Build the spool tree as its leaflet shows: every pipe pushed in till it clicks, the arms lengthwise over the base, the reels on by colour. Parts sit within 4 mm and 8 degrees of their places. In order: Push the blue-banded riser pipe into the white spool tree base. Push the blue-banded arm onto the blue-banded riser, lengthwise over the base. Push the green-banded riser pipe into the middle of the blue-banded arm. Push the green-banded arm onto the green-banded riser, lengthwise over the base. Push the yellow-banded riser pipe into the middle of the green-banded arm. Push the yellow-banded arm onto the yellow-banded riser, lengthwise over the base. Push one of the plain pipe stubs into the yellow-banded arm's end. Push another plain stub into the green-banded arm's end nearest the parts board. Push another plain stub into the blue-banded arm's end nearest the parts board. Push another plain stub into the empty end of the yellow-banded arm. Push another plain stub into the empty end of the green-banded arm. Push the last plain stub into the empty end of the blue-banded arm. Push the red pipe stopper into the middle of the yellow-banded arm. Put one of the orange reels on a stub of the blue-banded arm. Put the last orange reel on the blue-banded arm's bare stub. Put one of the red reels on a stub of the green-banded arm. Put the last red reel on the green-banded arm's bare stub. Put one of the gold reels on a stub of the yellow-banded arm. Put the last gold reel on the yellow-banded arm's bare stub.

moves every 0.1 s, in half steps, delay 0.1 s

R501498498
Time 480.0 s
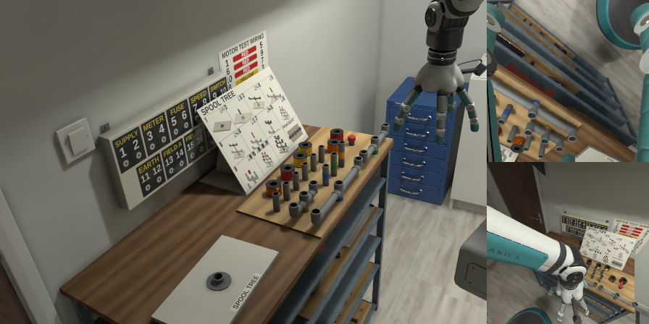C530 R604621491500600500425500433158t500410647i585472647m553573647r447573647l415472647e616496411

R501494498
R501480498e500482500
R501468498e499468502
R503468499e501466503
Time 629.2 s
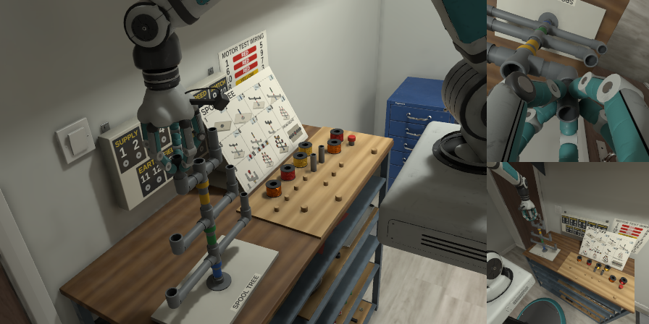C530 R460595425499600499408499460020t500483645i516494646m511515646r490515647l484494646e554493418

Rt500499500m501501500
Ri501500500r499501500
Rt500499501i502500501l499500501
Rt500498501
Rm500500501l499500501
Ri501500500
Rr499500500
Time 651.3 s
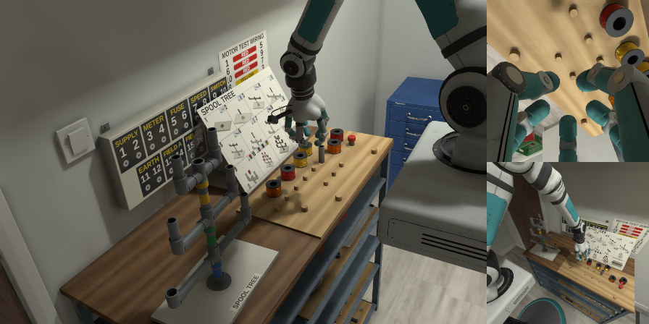C530 R535643530512597521549476584037t500474647i525492647m515521647r485521647l475492647e562504462

R534524600
R535524599
R537526597
R534524592
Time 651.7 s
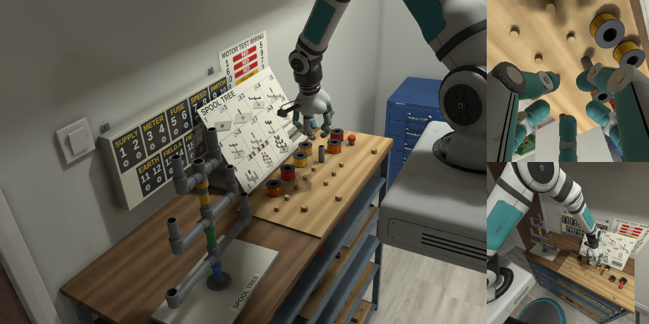C530 R543649552512597522549475584037t500474647i525492647m515521647r485521647l475492647e564514475

R529520580
R521512557
R515508536
R507502516
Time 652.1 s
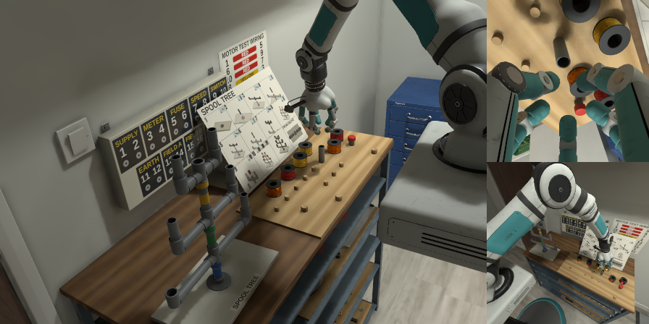C530 R548653566512597522549475584037t500474647i525492647m515521647r485521647l475492647e566522483

hold
R499496499501498499500
R500498497
hold
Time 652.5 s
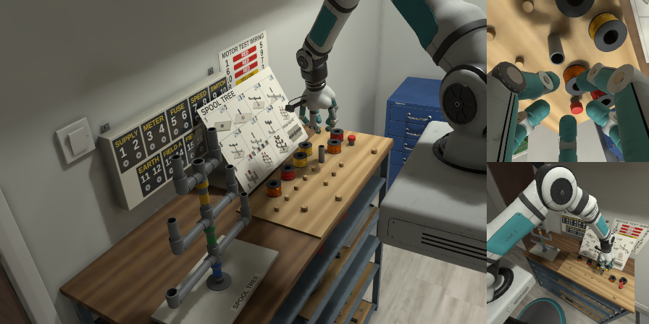C530 R548653566513597522548474584037t500474647i525492647m515521647r485521647l475492647e566522483

hold
hold
R500498497
R499498496
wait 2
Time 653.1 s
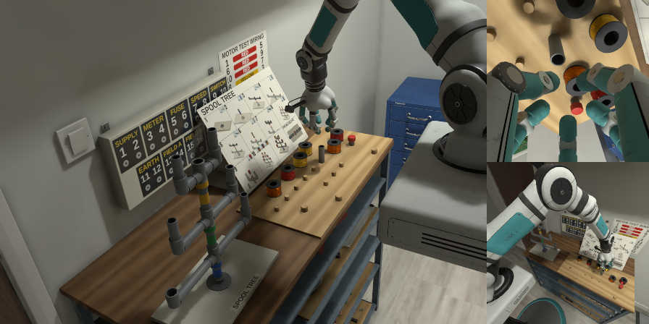C530 R548653566513597522548474584037t500474647i525492647m515521647r485521647l475492647e566522483

hold
R500510497
R502528496
R502550496
R502564496
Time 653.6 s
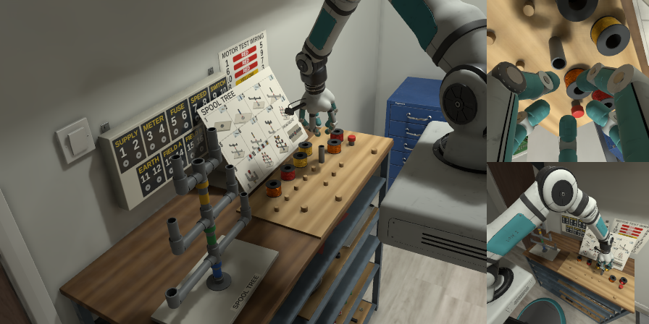C530 R548658566513597522548474584037t500474647i525492647m515521647r485521647l475492647e565526485

R502568496
R502564496
R502550496
R500534497
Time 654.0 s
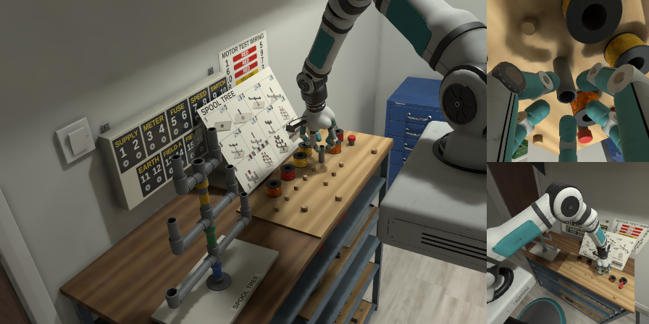C530 R548673565513597522548474584037t500474647i525492647m515521647r485521647l475492647e563535490

R501516499
hold
hold
hold
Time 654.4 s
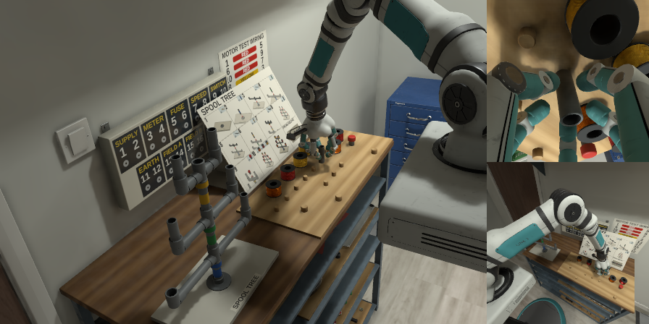C530 R548676565513597522548474584037t500474647i525492647m515521647r485521647l475492647e563537490

Rt500502500i498501500m499498500r501498500l502501500
Rt500505500i495502500m497496500r503496500l505502500
Ri495502500m497496500r503496500
Rt500505500i494502500m497496500r503496500l505502500
Rt500505500i494502500m497496500r503496500l505502500
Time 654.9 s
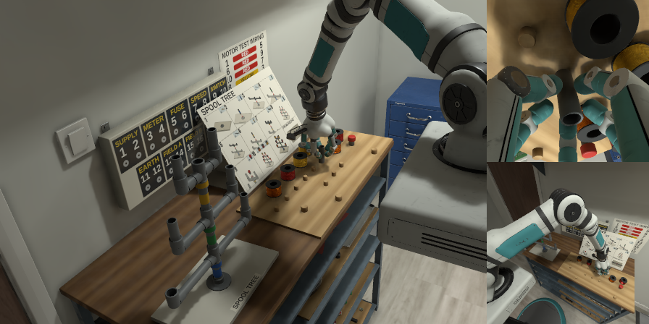C530 R548676565513597522548474584027t500479647i520494647m513518647r487518647l480493647e563537490

Rt500505500i494502500m497496500r503496500l505502500
Rt500505500i494502500m497495500r503495500l506502500
Rt500505500i494502500m497495500r503495500l506502500
Rt500500499i498500499m499499500r500499500l504501500
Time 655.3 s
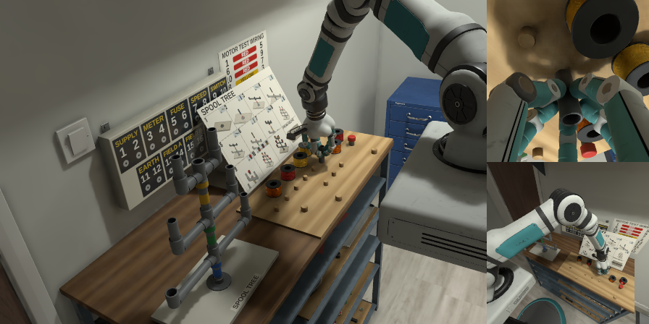C530 R548676565513597522548474584018t500484647i515495648m510514648r490514648l484495648e563537490

Rt500504497i492502495m496495496r505494496l507502496
Rt500508495i486504491m492490492r508489492l512504492
Rt500511494i483505489m490486490r510486490l516505489
R500496497m491488491
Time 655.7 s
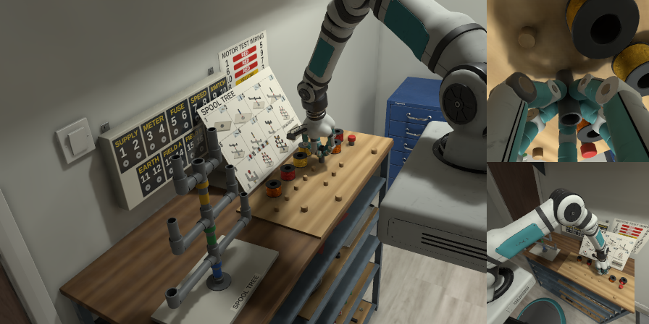C530 R548676565513597522548474584016t500485646i514496647m509513646r490513647l486495647e563537490

R500484497
R501468499i484505491r510489492
R500454497m491489492l515505491
R499446490
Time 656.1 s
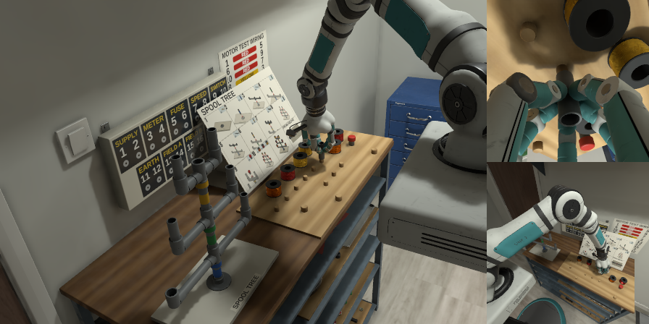C530 R547669565513597523548474584015t500485646i514496647m509512646r490513646l486495647e564532488

R491442470
R483448447
R474460423
R467472407
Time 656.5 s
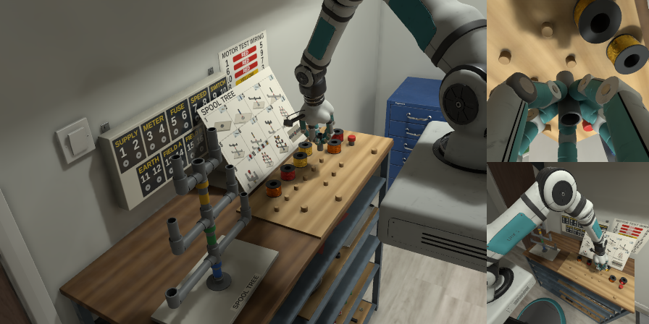C530 R543659552513597523548474584015t500485646i514496647m509512646r490513646l486495647e563521480

R466480400
R466482397499500501500
R465482399
R466484400
